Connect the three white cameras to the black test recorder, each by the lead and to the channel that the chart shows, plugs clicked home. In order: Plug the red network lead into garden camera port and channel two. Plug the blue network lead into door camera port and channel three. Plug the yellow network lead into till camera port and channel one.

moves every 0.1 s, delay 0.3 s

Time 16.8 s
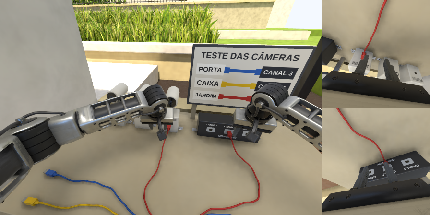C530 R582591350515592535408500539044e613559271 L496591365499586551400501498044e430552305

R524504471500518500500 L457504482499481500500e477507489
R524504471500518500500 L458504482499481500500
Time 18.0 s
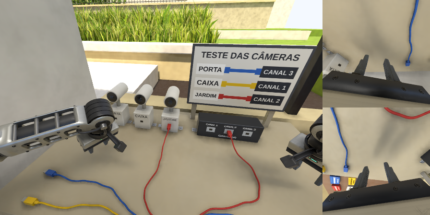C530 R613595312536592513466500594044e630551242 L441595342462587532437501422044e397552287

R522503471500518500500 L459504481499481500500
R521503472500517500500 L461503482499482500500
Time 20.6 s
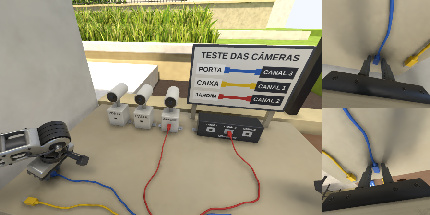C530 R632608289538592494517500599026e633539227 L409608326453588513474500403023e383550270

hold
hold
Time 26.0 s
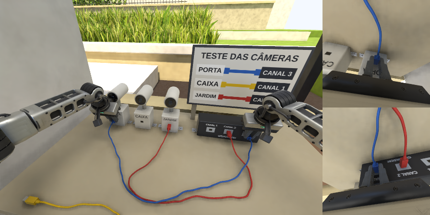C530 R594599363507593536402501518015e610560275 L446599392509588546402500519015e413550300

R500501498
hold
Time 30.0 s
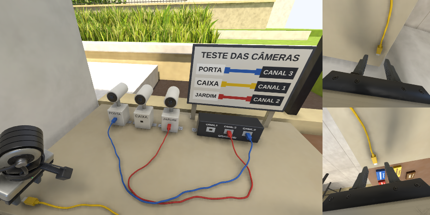C530 R633598267538592494516500599047e627512209 L409598305454588508483500401047e377543258

hold
R501504500500500500481 L500504500500500500481
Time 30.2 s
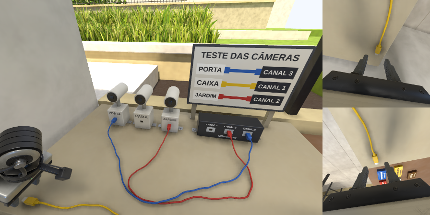C530 R633598267537593494516500599047e627512209 L409598304454588508484500401047e377543258

R501508500 L500508500
R501513500 L500513499
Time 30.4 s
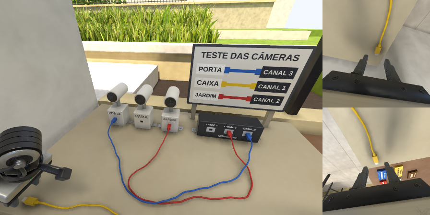C530 R633598267537593494517500599047e627512209 L409598304454588508483500401047e377543258

R501517500 L500517500
R501518500 L501518500
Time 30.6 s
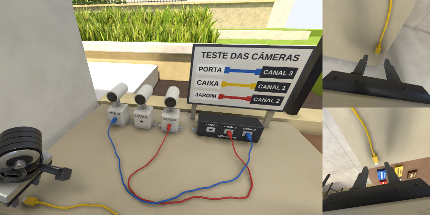C530 R633599267537593494517500599030e627513210 L409599304454588508483500401028e377544258

R501516500 L501515500
R500511500 L500511499
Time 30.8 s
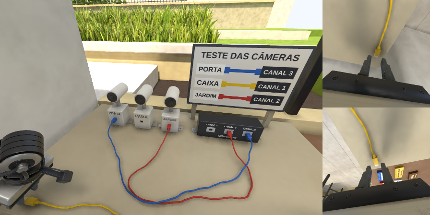C530 R634602267537593494517500599028e628514211 L409602304454588508484500401028e377544258

R500506500 L500507499
L500503500
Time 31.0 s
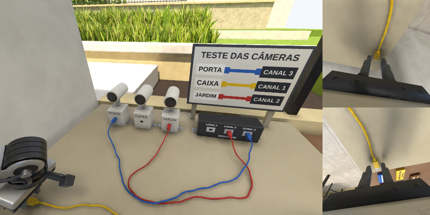C530 R634606267537593494517500599028e629516212 L410606304453588508484500401028e377546258

hold
R500500500
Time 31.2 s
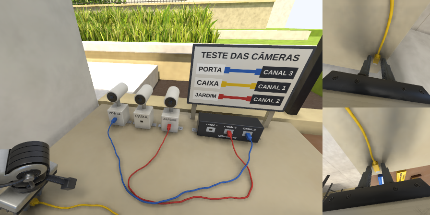C530 R634608267537593494517500599028e629517213 L409608304453588508483500401028e377546258

R500500500500500500472 L500500500500500500472
hold
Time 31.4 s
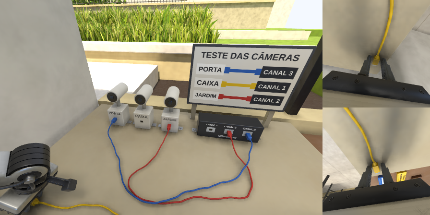C530 R634608267537593494517500599028e629517213 L410608304453588508484500401028e378546258

hold
hold
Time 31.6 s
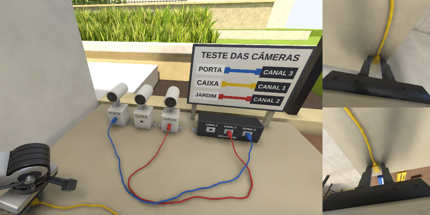C530 R634608267537593494517500599028e629517213 L410608304454588508483500401023e378546258

hold
hold
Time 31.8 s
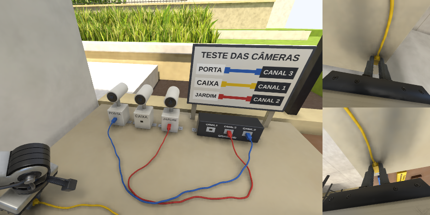C530 R634608267537593494517500599015e629517213 L410608304453588508484500401015e378546258

R498494502500498500500 L501494502500503500500
R496487505500495500500 L503487504500506500500
R493478509500490500500 L506478507500510500500
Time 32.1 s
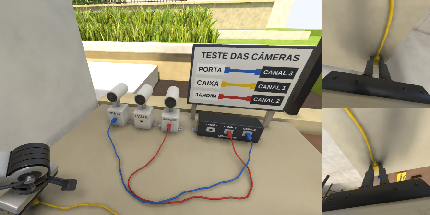C530 R634608267537593494517500599015e629517213 L410608304453588508484500401015e378546258

R488474513500486500500 L510473510500514500500
R481477521500485500500 L516476516500516500500e503494511
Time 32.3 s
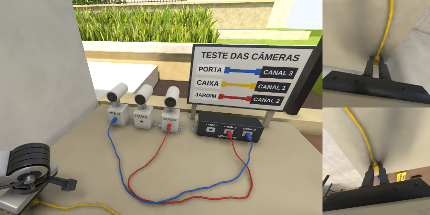C530 R633608267537593494516500599015e629517213 L410608304454588509482500402015e377546258

R474484529500484500500 L522484522500516500500e507499520
R469492536499484500500 L526491527499517500500e512505526
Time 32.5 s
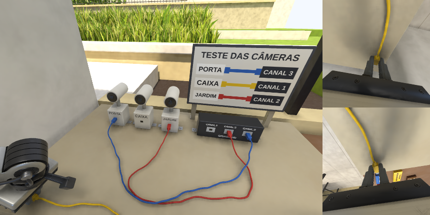C530 R631601270538592498506500600015e628514211 L412601306455588513472500404015e377544259

R466496539500484500500 L529496529499517500500e514511527
R464498540500484500500 L530498531501516500500e517510528
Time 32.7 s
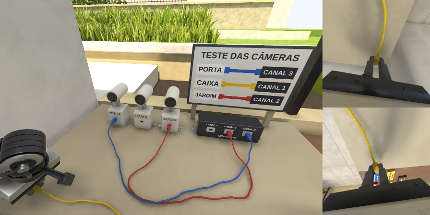C530 R627597275538593502494500600015e630518214 L416597310457588519460500408015e379544263

R463499540500484500500 L531499530501516500500e517506527
R463499541500485500500 L531498530500517500500
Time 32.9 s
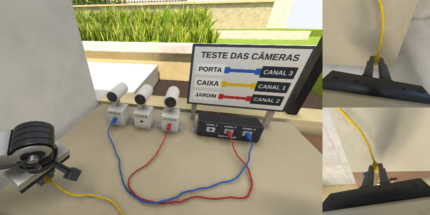C530 R620595283537593506482500598015e632527220 L421595316459588523449499414015e382546269

R463498541500485500500e487546549 L531498529500517499500
R463498540500484500500e482536548 L530498530500516499500
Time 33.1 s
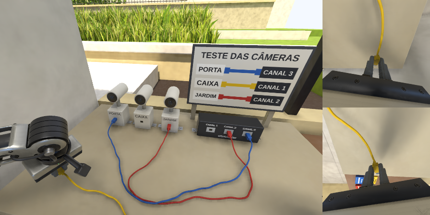C530 R612595292536593511470500595015e633541229 L428595323462588528439500421015e386548275

R462498540501484500500e481525545 L530498530500516500500
R462499540501484501500e480513543 L531498530501517500500
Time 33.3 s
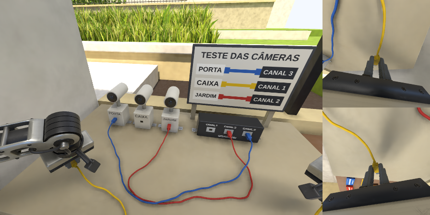C530 R603595301534593515460500592015e630552240 L435595329466588533429499429015e390548280

R463498540501484501500e481501541 L531498529501517500500
R463498539500484500500e479501539 L531498528500517499500
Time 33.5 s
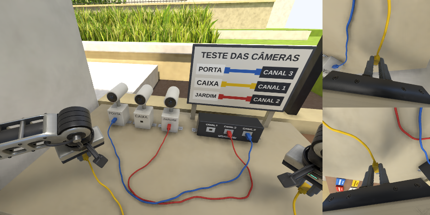C530 R595594309532593518449501586015e625558250 L441594336471589536421499438015e394549285

R462499539500484500500 L531498529500516499500
R462499540500484501500 L531498529500516500500
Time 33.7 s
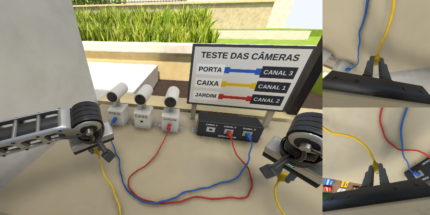C530 R587594318530593523439500579015e621558260 L448594342476588540414499449015e398549289

R463498540501484501500 L531498528501517500500
R463497539501484501500 L531498528501517500500
